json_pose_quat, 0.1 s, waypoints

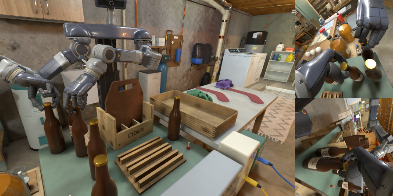R 388 -404 216, 53 14 -84, -20 98 4, 25, tips 14 24 124, 24 64 126, 6 64 125, -10 40 66, -22 39 60. L 468 -313 215, -8 -8 -99, -44 90 -4, 24, tips 15 -25 124, 24 -65 126, 6 -65 125, -10 -40 66, -21 -39 59. Base. Camera 1034 -359 463, -78 51 -36, 53 85 3
{"right": {"position": [0.388, -0.404, 0.216], "rotation": [0.280, -0.091, 0.954, 0.047], "gripper": 0.025, "thumb": [0.014, 0.024, 0.124], "index": [0.024, 0.064, 0.126], "middle": [0.006, 0.064, 0.125], "ring": [-0.010, 0.040, 0.066], "little": [-0.022, 0.039, 0.060]}, "left": {"position": [0.468, -0.313, 0.215], "rotation": [0.049, 0.222, -0.973, 0.032], "gripper": 0.024, "thumb": [0.015, -0.025, 0.124], "index": [0.024, -0.065, 0.126], "middle": [0.006, -0.065, 0.125], "ring": [-0.010, -0.040, 0.066], "little": [-0.021, -0.039, 0.059]}, "base": [0.000, 0.000, 0.000]}

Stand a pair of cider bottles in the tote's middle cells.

{"right": {"position": [0.389, -0.404, 0.215], "rotation": [0.278, -0.091, 0.955, 0.047], "gripper": 0.022, "thumb": [0.015, 0.024, 0.124], "index": [0.024, 0.063, 0.125], "middle": [0.006, 0.059, 0.125], "ring": [-0.010, 0.041, 0.066], "little": [-0.021, 0.039, 0.060]}, "left": {"rotation": [0.045, 0.222, -0.974, 0.031], "gripper": 0.009, "thumb": [0.015, -0.024, 0.124], "middle": [0.006, -0.060, 0.125], "little": [-0.021, -0.039, 0.058]}}
